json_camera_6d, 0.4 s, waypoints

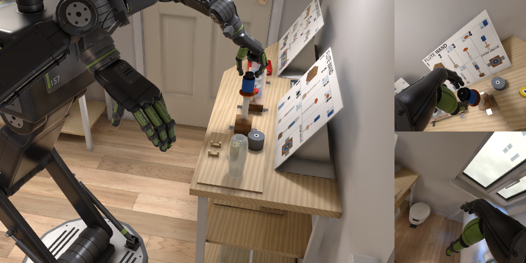R -102 -4 714, -3 81 59, 91 27 -32, 96, tips 15 -12 123, 21 106 124, 4 106 125, -13 107 122, -28 104 102. L 174 -197 1280, -3 81 58, -100 -5 2, 37, tips 15 -20 125, 24 -72 125, 6 -73 125, -10 -40 66, -22 -39 59. Base. Camera 1623, 3 -81 -59
{"right": {"position": [-0.102, -0.004, 0.714], "rotation": [0.419, -0.522, 0.743, 0.907, 0.270, -0.322], "gripper": 0.096, "thumb": [0.015, -0.012, 0.123], "index": [0.021, 0.106, 0.124], "middle": [0.004, 0.106, 0.125], "ring": [-0.013, 0.107, 0.122], "little": [-0.028, 0.104, 0.102]}, "left": {"position": [0.174, -0.197, 1.280], "rotation": [-0.041, 0.580, -0.814, -0.999, -0.049, 0.015], "gripper": 0.037, "thumb": [0.015, -0.020, 0.125], "index": [0.024, -0.072, 0.125], "middle": [0.006, -0.073, 0.125], "ring": [-0.010, -0.040, 0.066], "little": [-0.022, -0.039, 0.059]}, "base": [0.000, 0.000, 0.000]}

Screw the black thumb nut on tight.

{"right": {"position": [-0.102, -0.003, 0.714], "rotation": [0.419, -0.523, 0.742, 0.907, 0.269, -0.323], "gripper": 0.096, "thumb": [0.015, -0.012, 0.123], "index": [0.021, 0.106, 0.124], "middle": [0.004, 0.106, 0.125], "ring": [-0.013, 0.107, 0.122], "little": [-0.028, 0.104, 0.102]}, "left": {"position": [0.177, -0.197, 1.280], "rotation": [0.756, 0.402, -0.516, -0.653, 0.423, -0.628], "gripper": 0.037, "thumb": [0.015, -0.021, 0.125], "index": [0.024, -0.072, 0.125], "middle": [0.006, -0.073, 0.125], "ring": [-0.010, -0.040, 0.066], "little": [-0.021, -0.039, 0.059]}, "base": [0.000, 0.000, 0.000]}
